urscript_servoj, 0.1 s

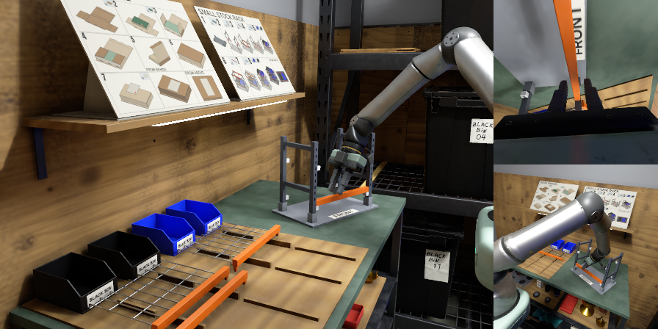R joints 58 50 32 97 8 44 75, 535 -216 937, 22 45 -87, -90 43 0, 26. Torso joints 595. Base. Camera 176 1080 1319, 45 -86 -22, -89 -46 0
servoj([1.0188, 0.8674, 0.5668, 1.6897, 0.1354, 0.7646, 1.3057])
rq_move(194)
set_torso([0.595])
set_base([0.000, 0.000, 0.0000])

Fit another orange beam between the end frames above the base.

servoj([1.0294, 0.7968, 0.5869, 1.7675, 0.1629, 0.7493, 1.3140])
rq_move(185)
